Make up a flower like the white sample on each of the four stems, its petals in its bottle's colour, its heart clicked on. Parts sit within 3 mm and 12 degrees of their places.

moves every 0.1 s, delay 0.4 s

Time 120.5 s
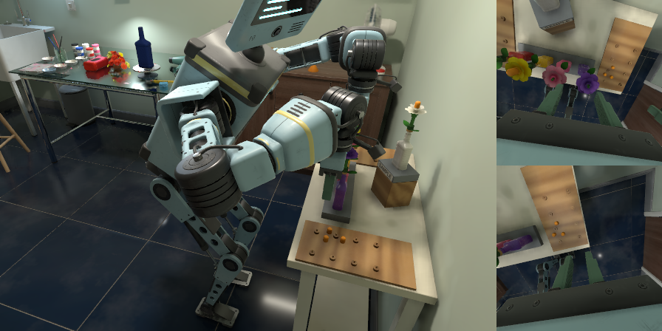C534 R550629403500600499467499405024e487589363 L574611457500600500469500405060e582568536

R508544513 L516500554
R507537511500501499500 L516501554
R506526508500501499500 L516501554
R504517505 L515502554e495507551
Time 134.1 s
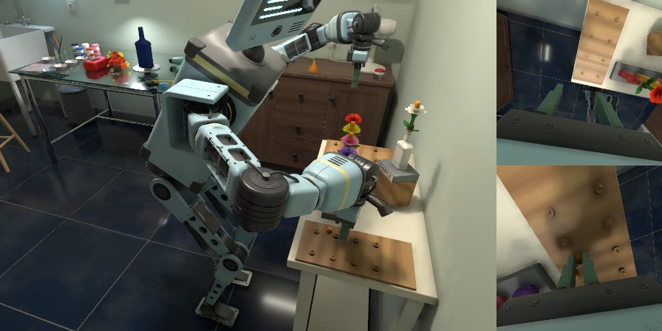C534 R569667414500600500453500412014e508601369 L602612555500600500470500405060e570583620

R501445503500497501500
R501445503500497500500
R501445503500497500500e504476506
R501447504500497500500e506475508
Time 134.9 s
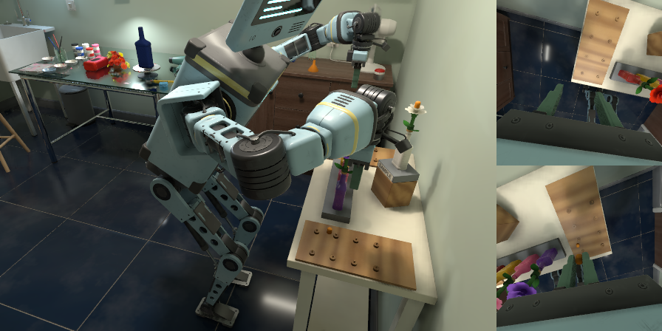C534 R570622416500600500461500408014e509582372 L602612555500600500470500405060e570583620

R509503549499497500500
R507513546500498499500
R505516537501498499500e521501517
R504515526501498500500e514500512
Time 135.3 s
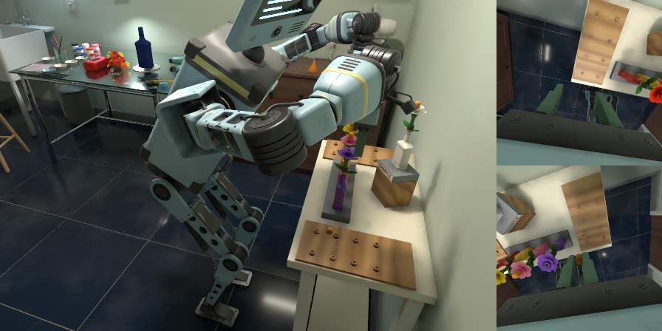C534 R571609429499600499466499406014e517574379 L602612555500600500470500405060e570584620

R503511516
R501506507
hold
hold
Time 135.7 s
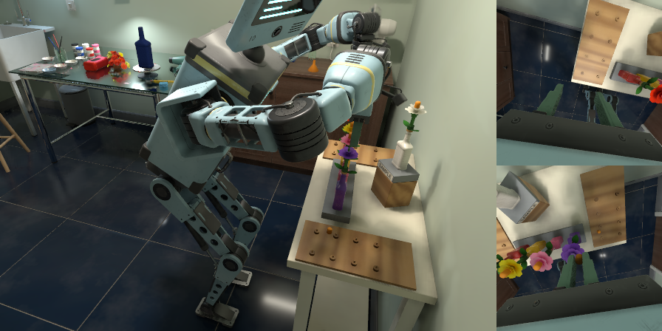C534 R574615445500600499469499405014e527574387 L602612555500600500470500405060e570583620

hold
R498501501
R496502501
R496503501
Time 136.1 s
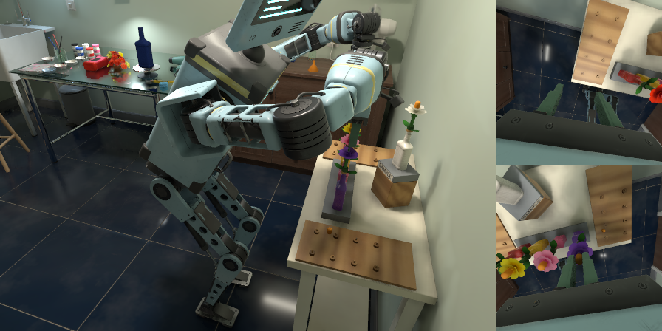C534 R574616447500600500469500405014e528574388 L602612555500600500470500405060e570583620

R498504500
R500505500
R500505500
R500503500
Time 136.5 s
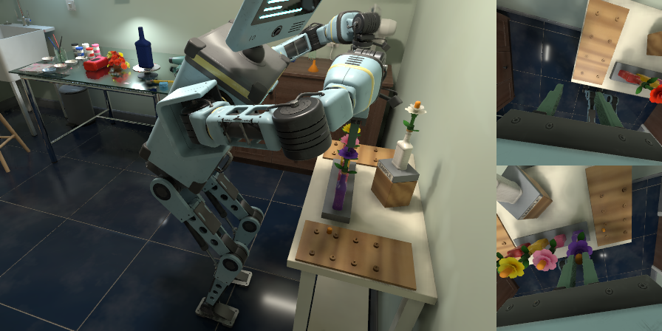C534 R573617448500600500469500405014e527574387 L602612555500600500470500405060e570583620

hold
R500500500
hold
R500501500
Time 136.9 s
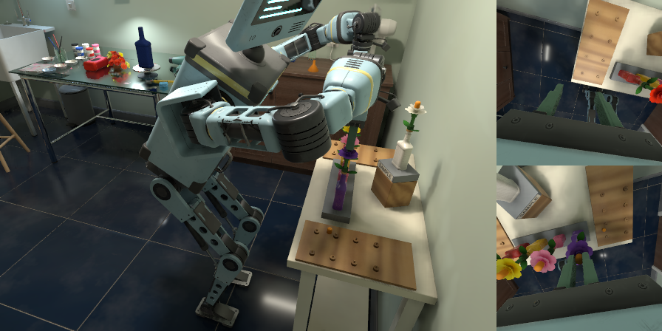C534 R572619448500600500469500405014e527575387 L602612555500600500470500405060e570583620

R500503500
R500505500
R500506500
R500506500
R500508500
R500509500
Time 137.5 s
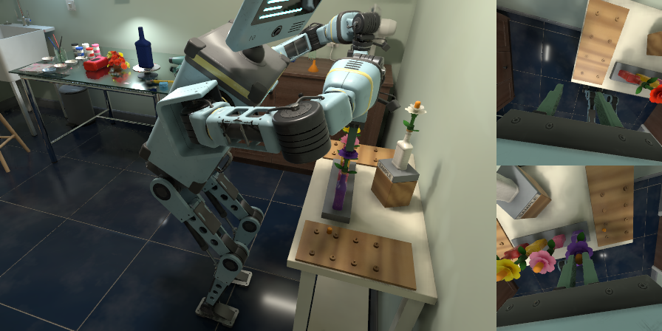C534 R572620448500600500469500405014e528576387 L602612555500600500470500405060e570583620

R500509500
hold
R500506500
R500504500
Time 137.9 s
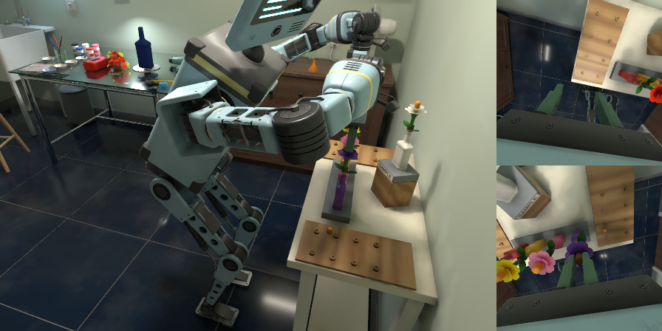C534 R572620448500600500469500405014e528576386 L602612555500600500470500405060e570583620

R501501500
R501499500
hold
hold
R500499500500500499510
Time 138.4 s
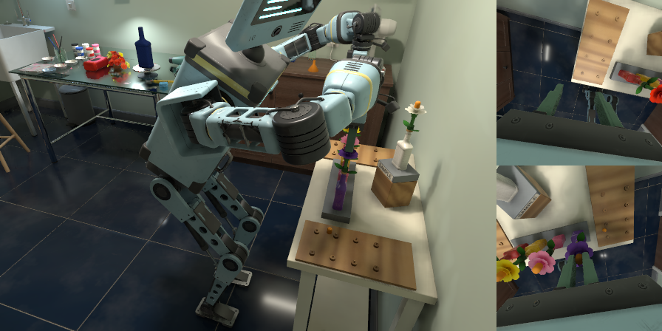C534 R572620448500600500469500405014e528576387 L602612555500600500470500405060e570583620

R500499500500500500509
hold
hold
R500495500
R500488500
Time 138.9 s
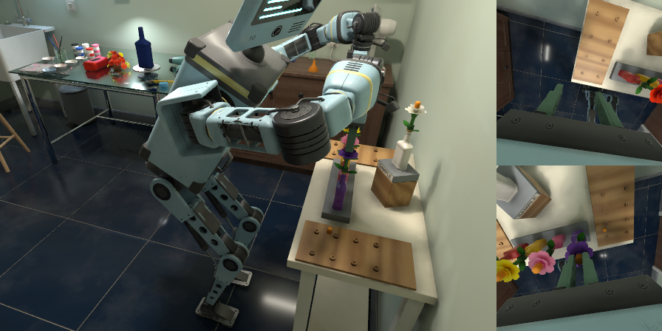C534 R572620448500600500469500405023e528576386 L602612555500600500470500405060e570583620

R497481493
R492478481500501500503
R485482468500502500500e474494481
R480489457500503500500e466501474
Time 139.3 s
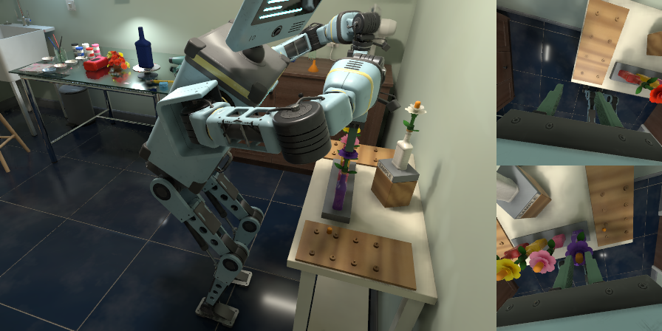C534 R572617448500600500469500405023e528575387 L602612555500600500470500405060e570583620

R479504455500504500500e463509472
R482522460500504500500
R488539472500504500500
R494550486500504501500
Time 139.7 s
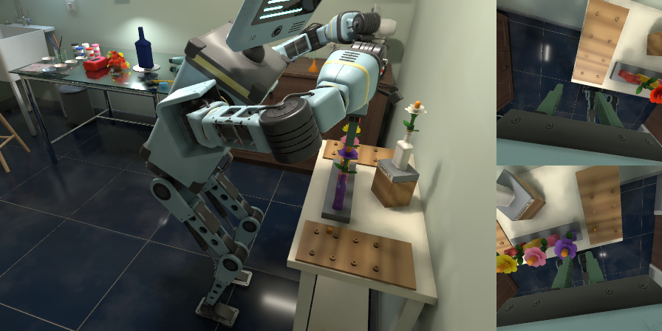C534 R567610435500600500466500406026e518573379 L602612555500600500470500405060e570584620

R499554496500504500500
R500557500500503500500e499521496
R500556500500503500500
R500555500499503500500
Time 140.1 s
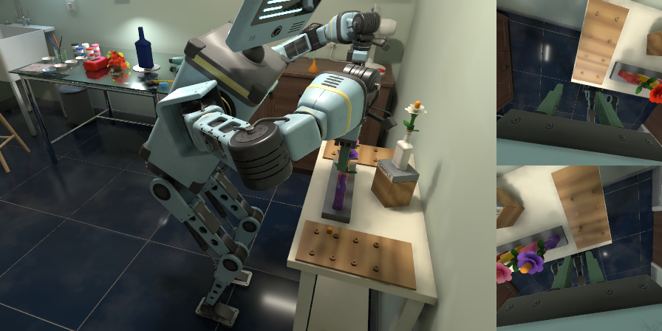C534 R562624423500600500461500408026e507583371 L602612555500600500470500405060e570583620

R500552500500503500500
R500547500500503499500
R500537499
R500526500500502500500
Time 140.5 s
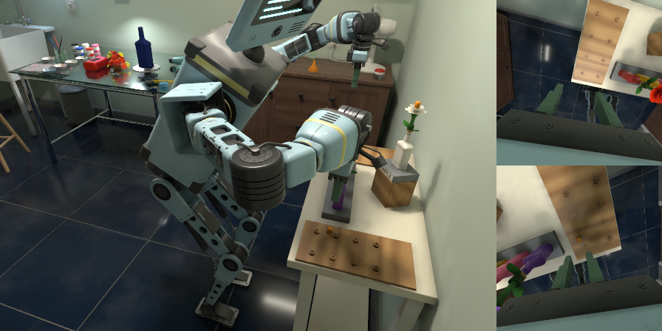C534 R562649423499600499456499410026e507592369 L602612555500600500470500405060e570583620

R500515500
hold
hold
hold
